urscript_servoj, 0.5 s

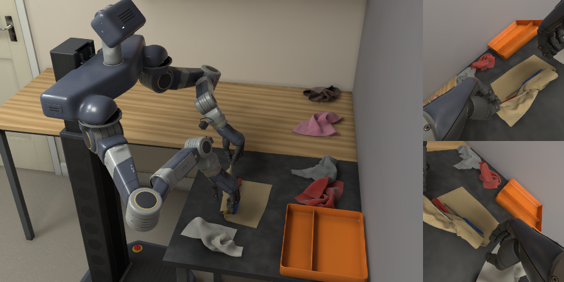R joints 39 72 -94 114 49 -79 68, 420 -71 85, -18 2 -98, 97 18 -18, 27, tips 14 25 124, 22 67 126, 3 68 126, -13 68 122, -28 67 109. L joints 60 69 -100 130 34 -78 71, 398 139 103, -1 -8 -100, -100 5 0, 0, tips 16 -42 125, 24 -51 126, 4 -46 125, -13 -47 122, -27 -49 109. Torso joints 535. Base. Camera 761 -1295 1129, -25 81 -54, 96 29 -1
servoj([0.6798, 1.2615, -1.6476, 1.9881, 0.8480, -1.3847, 1.1792]) # right
rq_move(183) # right
set_thumb([0.014, 0.025, 0.124]) # right
set_index([0.022, 0.067, 0.126]) # right
set_middle([0.003, 0.068, 0.126]) # right
set_ring([-0.013, 0.068, 0.122]) # right
set_little([-0.028, 0.067, 0.109]) # right
servoj([1.0495, 1.1974, -1.7503, 2.2690, 0.5970, -1.3663, 1.2395]) # left
rq_move(255) # left
set_thumb([0.016, -0.042, 0.125]) # left
set_index([0.024, -0.051, 0.126]) # left
set_middle([0.004, -0.046, 0.125]) # left
set_ring([-0.013, -0.047, 0.122]) # left
set_little([-0.027, -0.049, 0.109]) # left
set_torso([0.535])
set_base([0.000, 0.000, 0.0000])

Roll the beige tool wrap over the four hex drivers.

servoj([0.6823, 1.2678, -1.6540, 1.9760, 0.8461, -1.3649, 1.1744]) # right
rq_move(173) # right
set_thumb([0.015, 0.024, 0.124]) # right
set_index([0.021, 0.070, 0.126]) # right
set_middle([0.004, 0.070, 0.125]) # right
set_ring([-0.013, 0.070, 0.122]) # right
set_little([-0.027, 0.072, 0.110]) # right
servoj([1.0672, 1.2185, -1.7092, 2.3319, 0.6425, -1.4152, 1.2456]) # left
set_thumb([0.017, -0.064, 0.115]) # left
set_index([0.020, -0.036, 0.120]) # left
set_middle([0.005, -0.041, 0.123]) # left
set_base([0.000, 0.000, -0.0001])
